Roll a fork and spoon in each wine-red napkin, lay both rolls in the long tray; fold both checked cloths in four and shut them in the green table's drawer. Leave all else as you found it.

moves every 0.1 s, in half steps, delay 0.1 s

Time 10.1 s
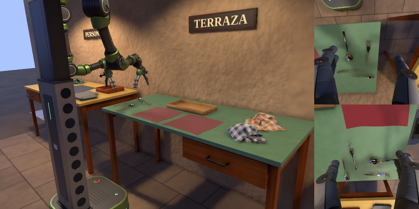C515 R470587738500600500432500427126t500425646i512574647m488574647e435530641 L400591748506600506439499580126t500575645i512426647m488426647e343542673

hold
hold
hold
L500500498
R500506498e502508502 L500508498e502508502
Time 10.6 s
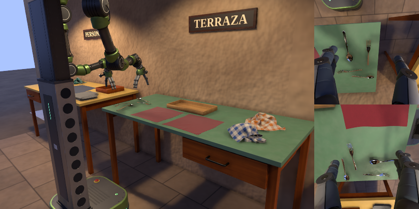C515 R470587737500600500432500427126t500425646i512574647m488574647e435531641 L399590748506600506439499580126t500575645i512426647m488426647e342542673

R500522498e502522502 L500522498e502524502
R500542498e502540502 L500542498e502540500
R500558498e502550502 L500558498e500552500
R500564498e502554502 L500564498e500556500
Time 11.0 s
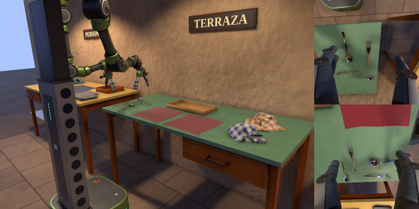C515 R470591737500600500432500427126t500425646i512574647m488574647e435533641 L399595748506600506439499580126t500575645i512426647m488426647e342545673

R498562498e502554502 L498562498e500556500
R498558498e502554502 L498558496e500556500
R498552498e502554502 L498554496e502556500
R500552498e502554502 L498552498e502556502
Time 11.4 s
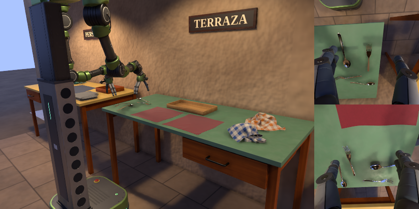C515 R470602737500600500432500427126t500425646i512574647m488574647e435542641 L399605748506600506439499580126t500575645i512426647m488426647e342554673

R500546498e502554502 L500546498e502556502
R500534498e502548502 L500534498e504550502
L500518498
hold
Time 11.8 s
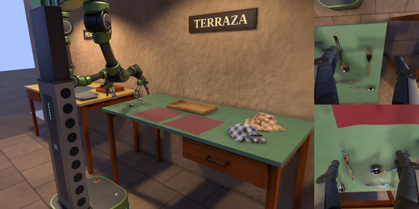C515 R470609738500600500432500427126t500425646i512574647m488574647e435551641 L399612748506600506439499580126t500575645i512426647m488426647e342563673

hold
hold
B502502500
B509511500
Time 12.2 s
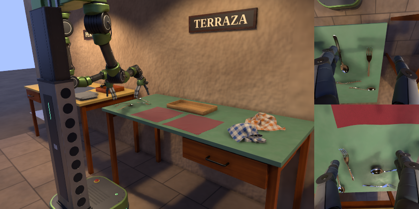C515 R470609737500600500432500427126t500425646i512574647m488574647e435553641 L399613748506600506439499580126t500575645i512426647m488426647e342564673

B520523500
B530535499
B536541499
B537543500
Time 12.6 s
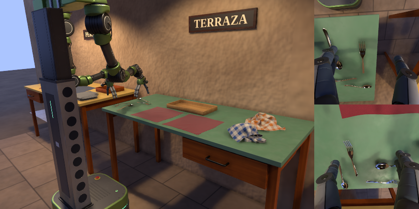C515 R469609749500600501432501427126t500425646i512574647m488574647e434553652 L398612760506600507440498580126t500575645i512426647m488426647e342564683

B534539500
B526530500
B515517500
hold
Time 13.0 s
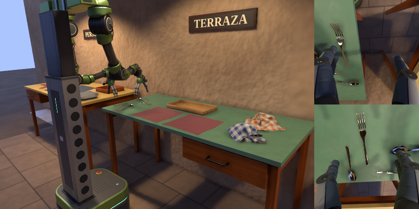C515 R466610772500600499432500427126t500425646i512574647m488574647e431553672 L396614782506600506440499580126t500575645i512426647m488426647e339564705

hold
hold
hold
hold
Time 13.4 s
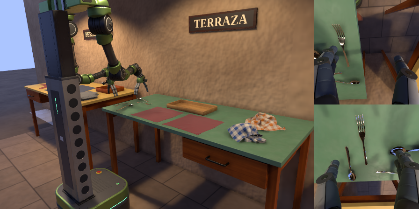C515 R467609769500600501432501427126t500425646i512574647m488574647e431553673 L396612780506600507440498580126t500575645i512426647m488426647e339564706

hold
hold
hold
hold
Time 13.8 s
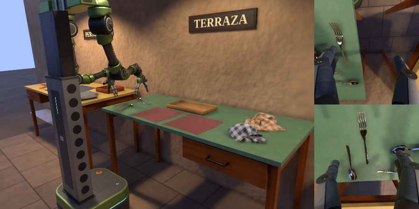C515 R466610771500600500432500427126t500425646i512574647m488574647e431553674 L396613782506600506439499580126t500575645i512426647m488426647e339564706

hold
hold
hold
hold
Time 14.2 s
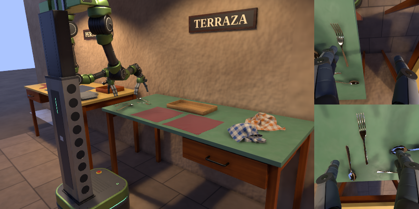C515 R466609771500600500432500427126t500425646i512574647m488574647e431553674 L396613781506600506440499580126t500575645i512426647m488426647e339564706

E506501
E528503
E561508
E596512
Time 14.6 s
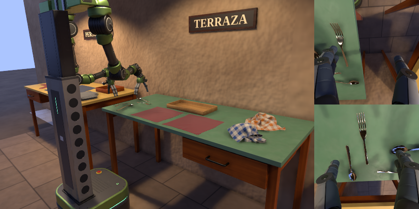C515 R466609771500600500432500427126t500425646i512574647m488574647e431553674 L396613781506600506440499580126t500575645i512426647m488426647e339564706

E619516
E626517
E613515
E584511
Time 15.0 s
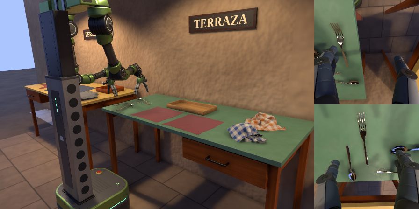C515 R466609771500600500432500427126t500425646i512574647m488574647e431553674 L396613781506600506440499580126t500575645i512426647m488426647e339564706

hold
hold
hold
hold
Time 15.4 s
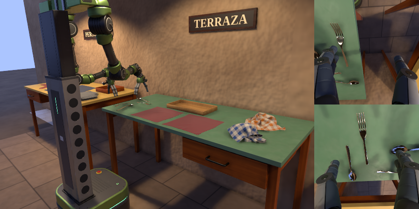C515 R466609771500600500432500427126t500425646i512574647m488574647e431553674 L396613781506600506440499580126t500575645i512426647m488426647e339564706

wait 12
Rt500507500i500493500m500493500
R500502497t500512500i500488500m500488500
R500504497t500511500i500489500m500489500
R500508497t500511499i500490499m500490499
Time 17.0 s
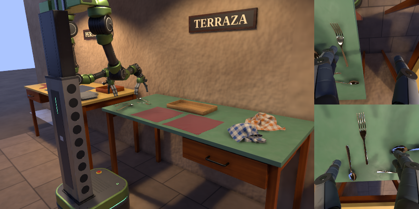C515 R466609771500600500432500427117t500432646i512567647m488567647e431553674 L396613781506600506440499580126t500575645i512426647m488426647e339564706

R500510497t500511500i500489500m500489500
R501510499t500511500i500489500m500489500
R501512499t500512500i500488500m500488500
R501512499t500511497i500489497m500489497
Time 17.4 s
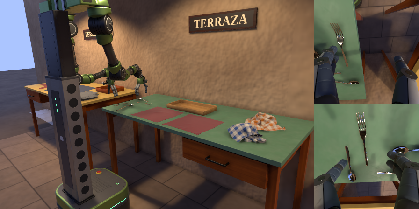C515 R466611771500600500432500427090t500446646i512553647m488553647e431553674 L396613781506600506440499580126t500575645i512426647m488426647e339564706

R501514499t500511492i500489492m500489492
R500512497t500513486i500487486m500487486
R501512499500502500500t500512487i500488487m500488487
R501512499t500511492i500489492m500489492
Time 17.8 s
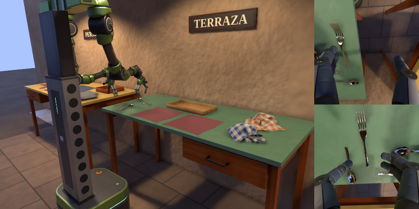C515 R467613771500600500432500427059t500461638i512537639m488537639e431553674 L396613781506600506440499580126t500575645i512426647m488426647e339564706

R501514499t500511497i500490497m500490497
R500514497t500509499i500494499m500494499
R500514497t500506499i500494499m500494499
R499514499t500503498i500498499m500498499
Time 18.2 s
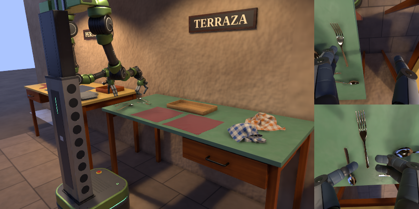C515 R467616771500600500431500427033t500475630i512525631m488525631e432553675 L396613781506600506440499580126t500575645i512426647m488426647e339564706

R500514500t500506497i500495498m500495498
R500512500t500502500i500499500m500499500
R501512499t500504498i500497499m500497499
R500512497t500498501i500500501m500500501
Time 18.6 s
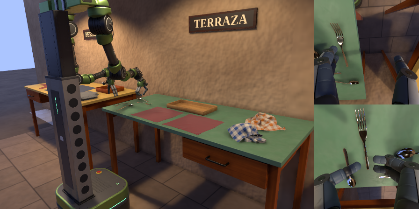C515 R467618771500600500431500427023t500480628i512521630m488521630e432552675 L396613781506600506440499580126t500575645i512426647m488426647e339564706

R501514499t500498501
R501512499
R501512499
R500512497500502500500
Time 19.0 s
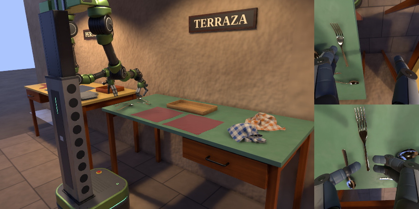C515 R467621771500600500431500427024t500479629i512521630m488521630e432552676 L396613781506600506440499580126t500575645i512426647m488426647e339564706

R501512499
R501514499
R501514499
R500514497
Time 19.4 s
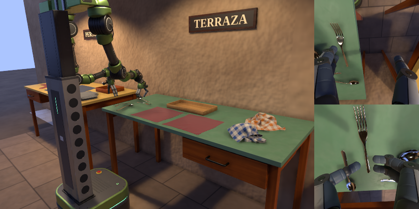C515 R468623771500600500431500428025t500479629i512521631m488521631e432552676 L396613781506600506440499580126t500575645i512426647m488426647e339564706

R500510497
R500510497
R501506499
R501504499
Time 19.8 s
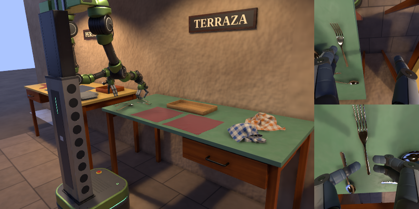C515 R468625771500600500431500428025t500479629i512521631m488521631e432551677 L396613781506600506440499580126t500575645i512426647m488426647e339564706

R500502497
hold
hold
hold
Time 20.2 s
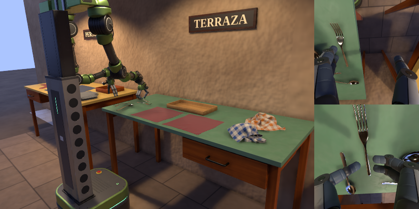C515 R468626771500600500431500428025t500479629i512521631m488521631e432551677 L396613781506600506440499580126t500575645i512426647m488426647e339564706

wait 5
R499502499
R499504499
R500510500
R501516499
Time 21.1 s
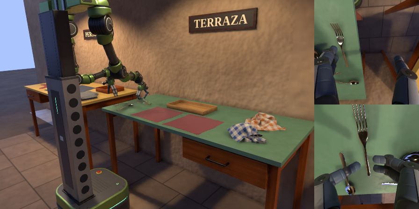C515 R468627771500600500431500428025t500479629i512521631m488521631e432551677 L396613781506600506440499580126t500575645i512426647m488426647e339564706

R501524499
R502528496
R500532497
R501532499
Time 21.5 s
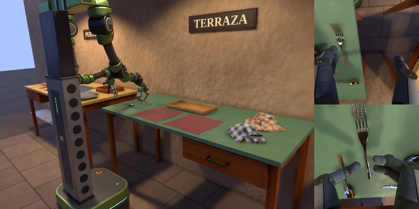C515 R468631771500600500431500428025t500479629i512521631m488521631e433550678 L396613781506600506440499580126t500575645i512426647m488426647e339564706

R501530499
R501524499
R500518497
R500512497
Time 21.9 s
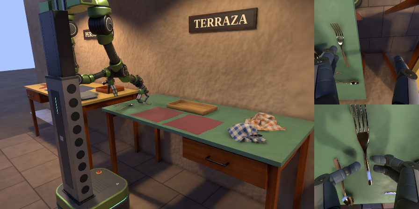C515 R468636771500600500431500428025t500479629i512521631m488521631e434549681 L396613781506600506440499580126t500575645i512426647m488426647e339564706

hold
hold
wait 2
R500502497
R500504497
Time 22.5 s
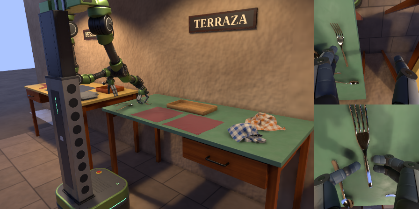C515 R468637771500600500431500428025t500479629i512521631m488521631e434548681 L396613781506600506440499580126t500575645i512426647m488426647e339564706

hold
hold
R499500499
hold
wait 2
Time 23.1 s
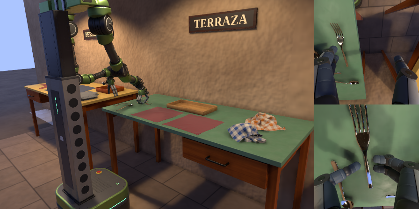C515 R469638771500600500431500428025t500479629i512521631m488521631e434548682 L396613781506600506440499580126t500575645i512426647m488426647e339564706

R500502497
R500504497
Rt500499501
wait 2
Rt500503501i500496500m500496500
Rt500504501i500495500m500495500
R499502496t500504501i500495500m500495500
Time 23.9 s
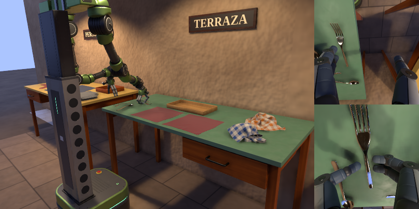C515 R469638771500600500431501428021t500480629i512519631m488519631e434548682 L396613781506600506440499580126t500575645i512426647m488426647e339564706

Rt500504501i500495500m500495500
R497502494t500504500i500495500m500495500
Rt500505500i500495500m500495500
Rt500504500i500495500m500495500
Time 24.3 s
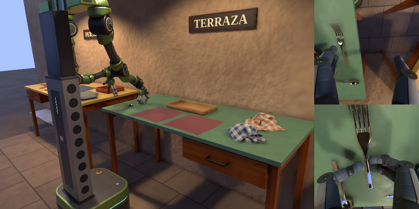C515 R469638771500600500431501428010t500485629i512513631m488513631e434548682 L396613781506600506440499580126t500575645i512426647m488426647e339564706

Rt500504501i500495500m500495500
Rt500499501i500495500m500500499
Rt500501500i500499499m500499499
Rt500502498i500498498m500498498
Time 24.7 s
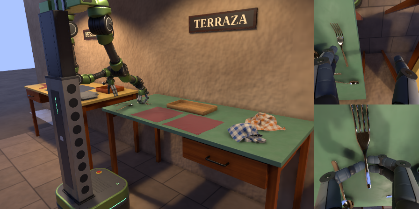C515 R469638771500600500431500428005t500488629i512509631m488511631e434548682 L396613781506600506440499580126t500575645i512426647m488426647e339564706

Rt500505497i500497497m500496498
hold
hold
hold
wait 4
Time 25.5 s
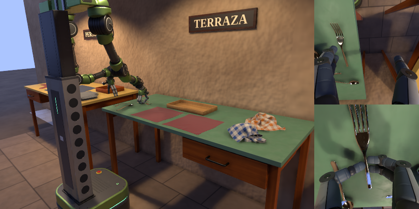C515 R469638771500600500431500428003t500489628i512509630m488510630e434548682 L396613781506600506440499580126t500575645i512426647m488426647e339564706

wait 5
R500496497
R500492497
R499484499
R499478499
R499474499
R500474497
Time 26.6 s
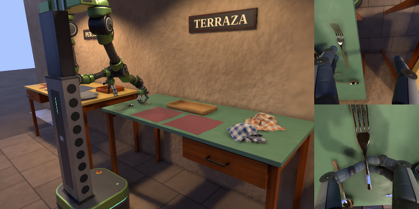C515 R469636771500600500431500428003t500489628i512509630m488510630e434548681 L396613781506600506440499580126t500575645i512426647m488426647e339564706

R499472499
R500474497
R500474497
R500476497
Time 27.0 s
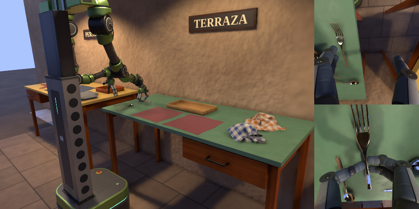C515 R468632771500600500431500428003t500489628i512509630m488510630e433550679 L396613781506600506440499580126t500575645i512426647m488426647e339564706

R499478499
R499482499
hold
hold
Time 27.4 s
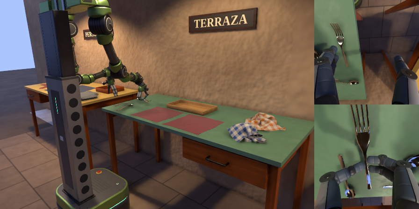C515 R468629771500600500431500428003t500489628i512509630m488510630e433551678 L396613781506600506440499580126t500575645i512426647m488426647e339564706

hold
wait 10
R503496494 L502500496t500491500i500509500m500509500
R505494490 L503500494t500488500i500512500m500512500
R509490483 L506502492t500489500i500511500m500511500
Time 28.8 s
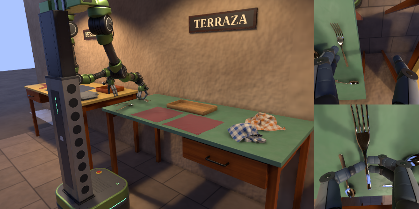C515 R469628771500600500431500428003t500489628i512509630m488510630e433551678 L396613781506600506440499580121t500570646i512432647m488432647e339564706

R511486476 L509502489500498500500t500489500i500511500m500511500
R512484469500502500500 L512504486t500489500i500511500m500511500
R517480465 L515504484499498501500t500489500i500511500m500511500
R520480463 L516506482499498501500t500489500i500511500m500511500
